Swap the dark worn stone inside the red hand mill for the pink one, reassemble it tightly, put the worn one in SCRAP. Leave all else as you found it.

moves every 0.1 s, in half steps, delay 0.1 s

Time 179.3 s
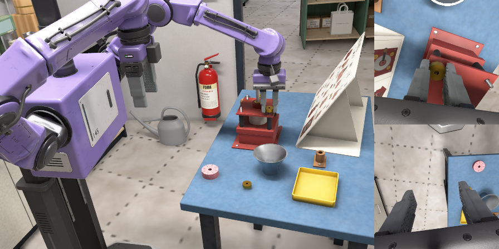C530 R469585441500600500522500597066e414553382 L552639513500600500402500522024e476555532

L494456492500514500500
L483470480500526500500
L472482468500536500500
L462496456500542500500
L458508450502546501500
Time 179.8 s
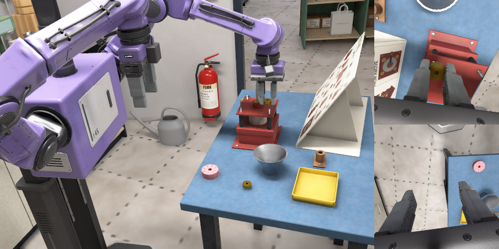C530 R469585441500600500522500597066e414553382 L550631510500600500406500535024e473551533

L457518449500546500500
L458524450500546500500e490494496
L460528455499546502500
L460530455499546502500
L462534456499546502500
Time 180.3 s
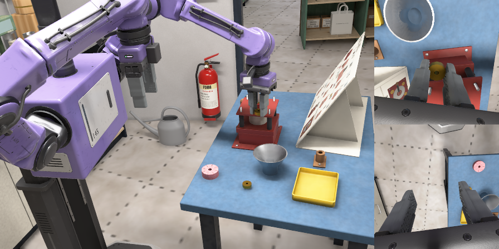C530 R469585441500600500522500597066e414553382 L541635499500600500424500564024e469549531

L463536454500546500500
L462538456500546500500
L463538457500546500500
L465542458500546500500
L466542460500546500500
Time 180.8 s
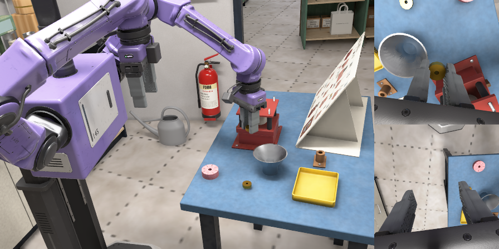C530 R469585441500600500522500597066e414553382 L532643489500600500450500587024e469550529

L466546460500546500500
L466548463500546500500
L469550465498546499500
L471552467497546500500
L475556471499546502500
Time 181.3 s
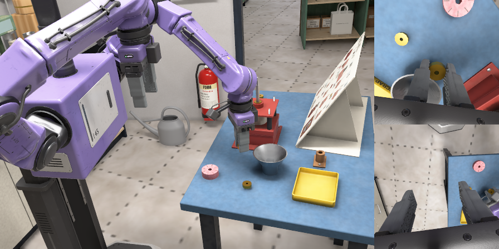C530 R469585441500600500522500597066e414553382 L525653481500600500483500599024e470553526

L478558473500546500500
L485556481500542500500
L489552488498536499500
L494548495500524500500
L498544499500514500500
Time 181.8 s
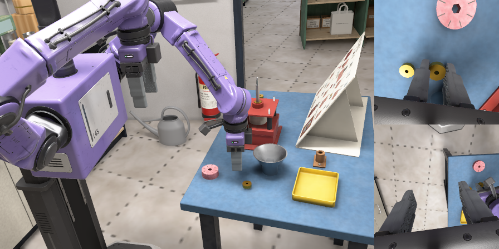C530 R469585441500600500522500597066e414553382 L521665475500600500516500599024e475559523

L500536500
L500526500
hold
L500506500
hold
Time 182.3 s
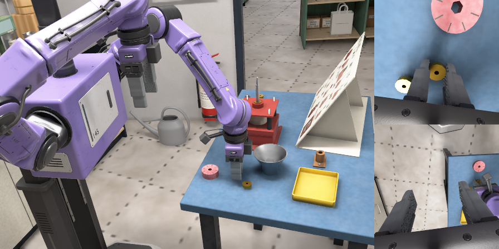C530 R469585441500600500522500597066e414553382 L521673475500600500522500597024e477563521

hold
hold
L499500502500500500512
hold
hold
L500500500
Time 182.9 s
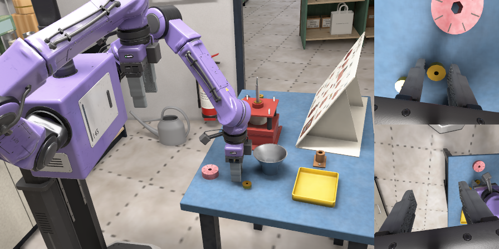C530 R469585441500600500522500597066e414553382 L521673475500600500522500597036e477563521

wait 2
L500480500500500500518
L502458501
L502436504500506503500
L502426507500512506500
L510418519502524510500
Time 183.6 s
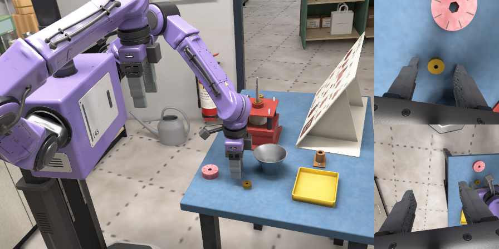C530 R469585441500600500522500597066e414553382 L521667476500600500523500597054e476560523

L521412534505532512500
L530414550508540515500
L537418561508540515500
L542426571508542515500e523504552
L543432575508542515500
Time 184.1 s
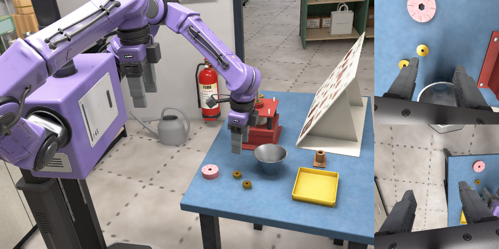C530 R469585441500600500522500597066e414553382 L525649483492600505545500589054e477555533

L547438580511542515500
L548444582512540513500
L551448584514540512500
L551452587514540512500
L552460593514542512500
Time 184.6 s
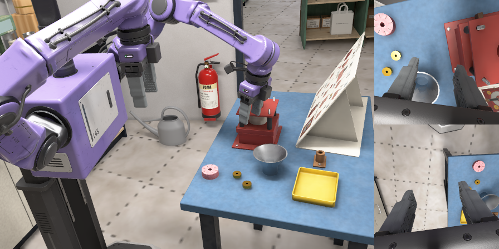C530 R469585441500600500522500597066e414553382 L535635500484598515570500571054e481557541

L550470594515540510500
L545486592516538509500
L536506584515534507500e517518526
L520530565510526504500
L505550546506516502500
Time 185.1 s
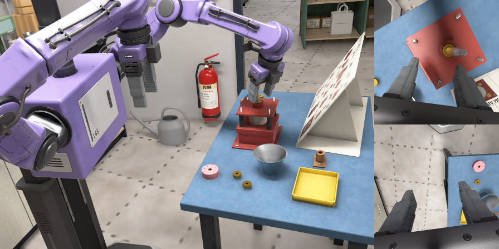C530 R469585441500600500522500597066e414553382 L546630520483594530588500547054e484561546

L493558529
L490554521
L492534512
hold
L499504502
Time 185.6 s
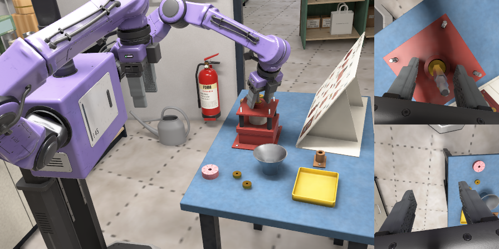C530 R469585441500600500522500597066e414553382 L545640527484593534591500541054e486563551

hold
hold
L500500500500500500460
L500500500500500500460
L500500500500500500461
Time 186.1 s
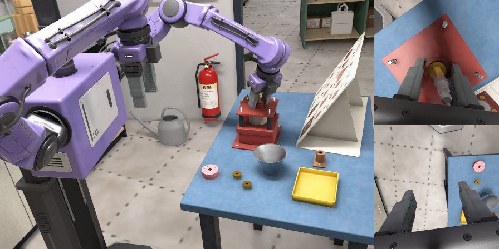C530 R469585441500600500522500597066e414553382 L545641527485593534591500541036e486563551

hold
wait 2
L500484500
L500470500
L500450500
L500436500
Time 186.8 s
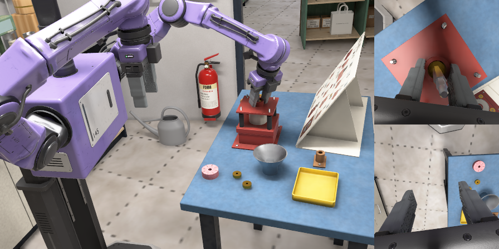C530 R469585441500600500522500597066e414553382 L545638527485593534591500541036e486562551

L498418499
L500406500
L500400500e481478497
L500400500
L502404504
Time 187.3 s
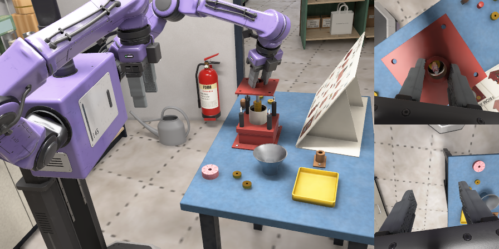C530 R469585441500600500522500597066e414553382 L545620527485593534591500541036e482557550

L507412514
L520436541
L535464570
L549504596
L554538605
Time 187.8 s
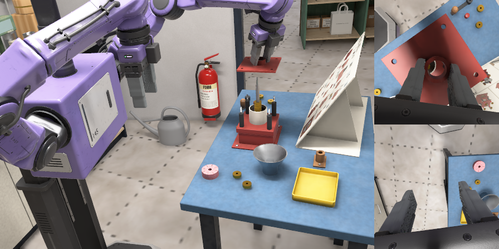C530 R469585440500600500522500597066e414553382 L549605535485593534591500541036e481556550

L554568603
L549586593e532550546
L542600579
L536612568
L528622556
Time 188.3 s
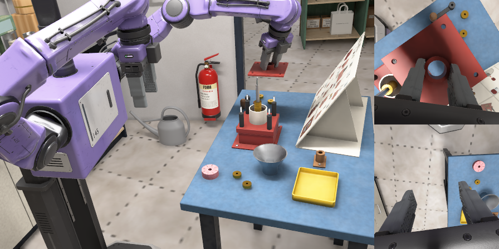C530 R469585441500600500522500597066e414553382 L559619554484593534591501541036e487565559

L523628547
L518632534
L513634525
L508634515
L505628510e519564503
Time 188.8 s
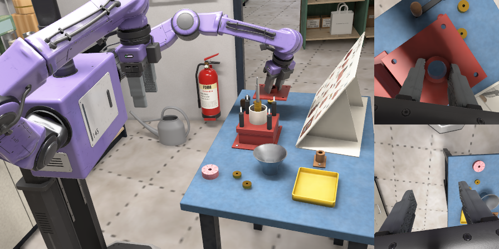C530 R469585441500600500522500597066e414553382 L565649565484593534591501541036e493578562

L503608503
L500582500
L500554497
L498534499
hold
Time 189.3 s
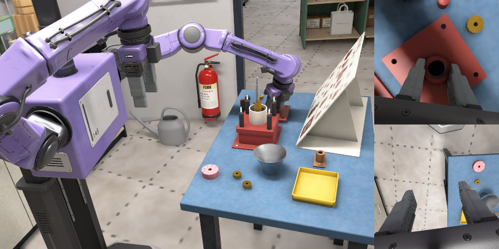C530 R469585441500600500522500597066e414553382 L565669566484593534591500541036e496589562

hold
hold
L500502497500500500518
hold
hold
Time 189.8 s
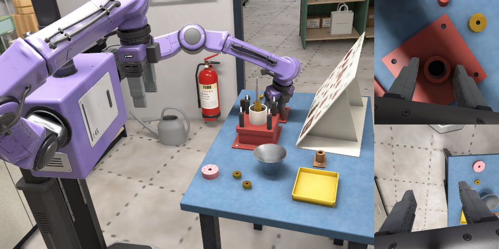C530 R469585441500600500522500597066e414553382 L565671565485593534591500541054e496590561

L500500500
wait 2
L502478494500500500518
L507456485
L512426474
L513408464
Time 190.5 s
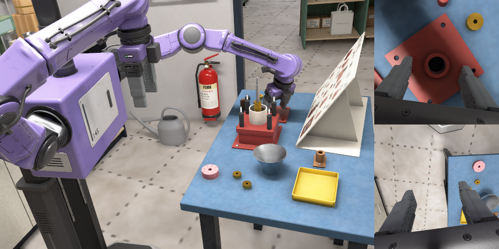C530 R469585441500600500522500597066e414553382 L566666564485593534591500541072e496589561

L511390454502498501500
L507384443503498503500
L504382435506500502500
L496386425
L490390417506500502500
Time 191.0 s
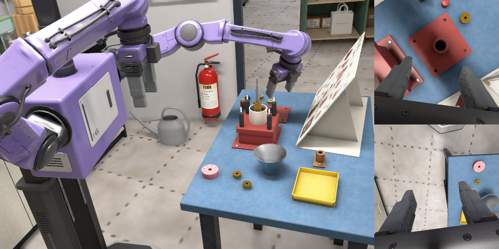C530 R469585441500600500522500597066e414553382 L568643552484592536591500541072e496584553

L483396410
L475408404506500502500
L466420399e493530414
L454440394505500504500e483496435
L445464396505500504500e476458463
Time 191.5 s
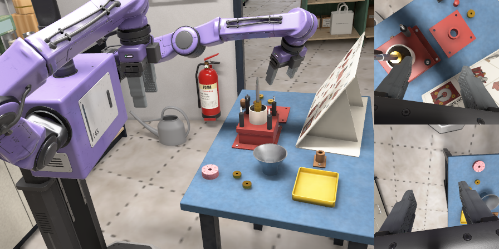C530 R469585441500600500522500597066e414553382 L563621532483591539591500541072e494585537

L439502418
L437542448503500503500
L442580487503500503500
L453604517503500503500
L464610535
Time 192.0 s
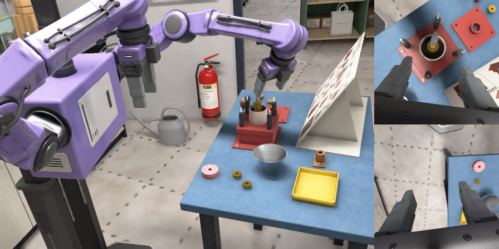C530 R469585441500600500522500597066e414553382 L551627519481589542591500541072e489572536

L473600540e505494549
L480582538500500500500e507502543
L484564531
L490542521
hold
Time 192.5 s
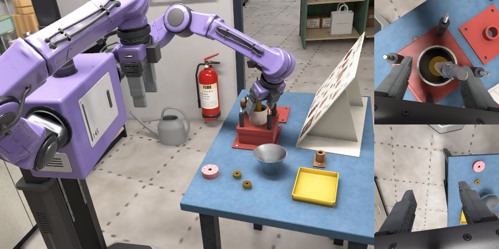C530 R469585441500600500522500597066e414553382 L546646527481588543591500541072e489569546

hold
hold
hold
L500498500500500500460
L500500500500500500460
L500500500500500500460
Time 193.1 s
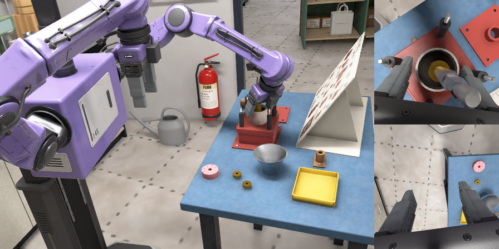C530 R469585441500600500522500597066e414553382 L545648528481588543591500541059e490570547

L500500500500500500490
L500500500500500500490
L500500500500500500490
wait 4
L500486500
L500470500
L500448500
L498434499
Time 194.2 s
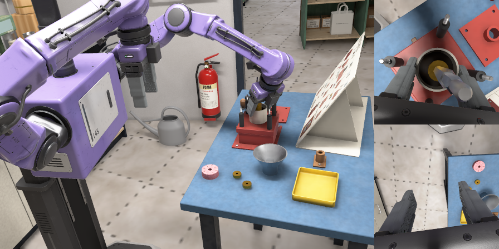C530 R469585441500600500522500597066e414553382 L545646528481588543591500541059e489569547

L500418500
L500408500
L500400500
L499398502e481474497
L499398502
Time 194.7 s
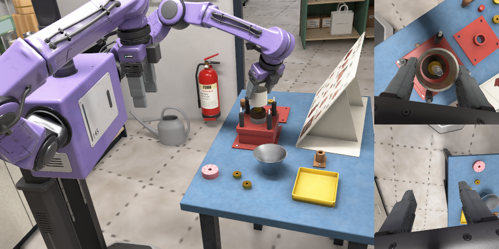C530 R469585441500600500522500597066e414553382 L545628527481589542591500541059e485562546

L499400502
L500398500500502500500
L500402497500504500500
L491420486500510500500
L480450472500516500500
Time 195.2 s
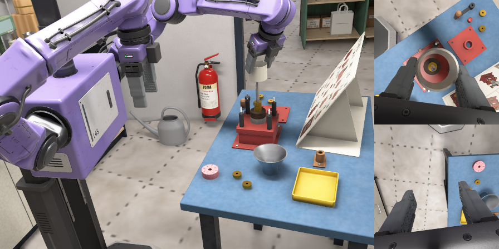C530 R469585441500600500522500597066e414553382 L545606527481589542592500540059e481558543

L463496452502524501500
L450538435502530501500e479476509
L444572427500534500500
L447592427499536502500
L450604433497538500500
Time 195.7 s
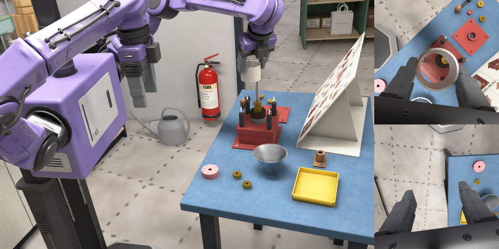C530 R469585441500600500522500597066e414553382 L538606517489588546597500523059e477553543

L453612435499538502500
L456616441498538499500e518520497
L461618445500538500500e525530493
L465624451497540500500
L472626457499540502500
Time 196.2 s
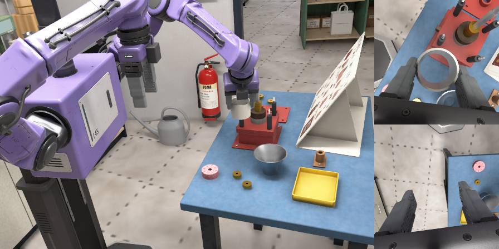C530 R469585441500600500522500597066e414553382 L528630503502588547600500495059e479555542

L476628466499538502500
L484624473500536500500e531552482
L490606484498526499500
L495582493498516499500
L500554500
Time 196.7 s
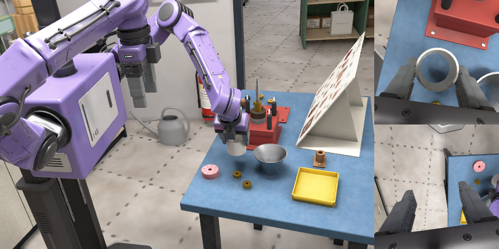C530 R469585441500600500522500597066e414553382 L523657496515588545595501468059e486566537

L502534501
L500518500
hold
hold
L500500500
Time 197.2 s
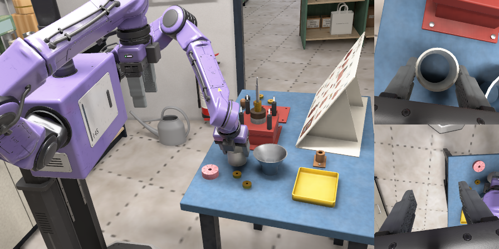C530 R469585441500600500522500597066e414553382 L523665496516588544594500465059e488569536

hold
hold
hold
L500500500500500500513
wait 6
L498490496
L495478490
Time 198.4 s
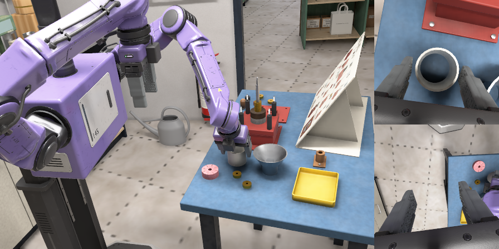C530 R469585441500600500522500597066e414553382 L523665496516588544594500465072e488569536

L492462482
L490452475
L490452475
L493458481
L495474488
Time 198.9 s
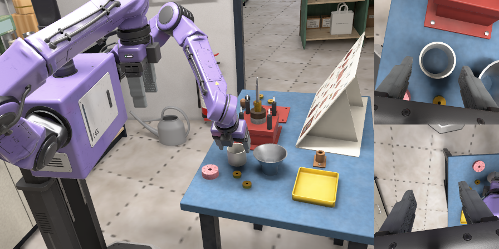C530 R469585441500600500522500597066e414553382 L521657492516588544594500465072e485566535

hold
hold
hold
L505488512500508500468
L513476527499518502500e504488544
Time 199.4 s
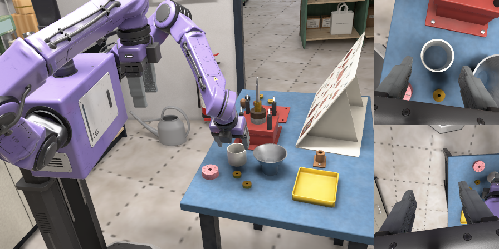C530 R469585441500600500522500597066e414553382 L521654490516588544594500465072e484564534

L523456547497530500500e501476575
L531444562497540500500e498474597
L535438570497544500500e492474610
L536436574499548502500
L538438575499548502500
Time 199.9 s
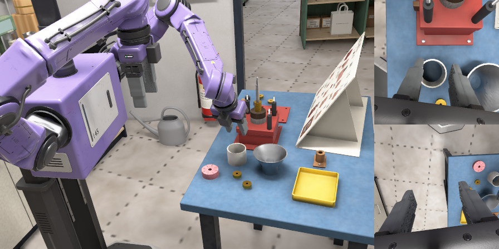C530 R469585441500600500522500598066e414553382 L526645500525589538584500445040e484560549

L539440577499548502500
L542444579499548502500
L545452579499546502500e481528616
L546472575500544503500e486542604
L546494566500538503500
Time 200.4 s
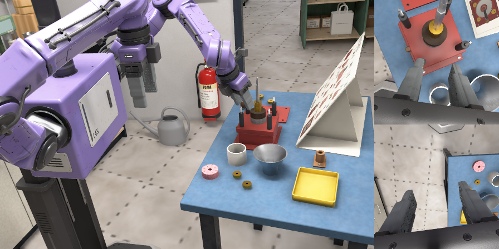C530 R469585441500600500522500597066e414553382 L534632517535590525558500419040e479560576

L543524548500528503500
L537548530500516500500
L531560516
L525558511
L516540506
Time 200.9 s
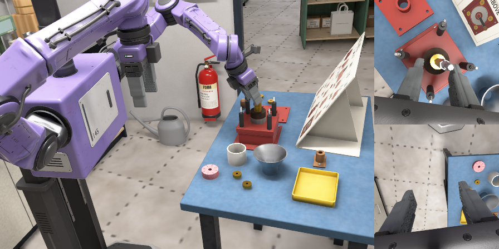C530 R469585441500600500522500597066e414553382 L543637527538591517541500409040e480569587

hold
hold
hold
L500498500500500500460
L500500500
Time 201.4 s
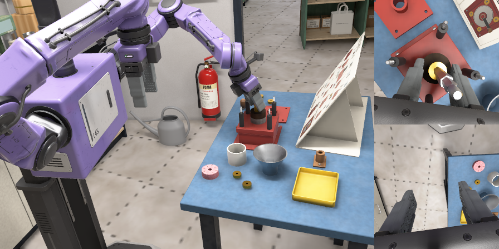C530 R469585441500600500522500597066e414553382 L545642528538591517541500409040e481571587

hold
hold
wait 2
L500482500
L500464500e493494505
L500436500e488484505
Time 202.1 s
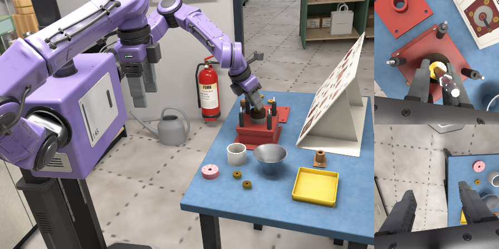C530 R469585441500600500522500597066e414553382 L545641528538591517541500409023e481571587

L500418500e483478504
L500404500e482470500
L500402500
L498402499
L500404500
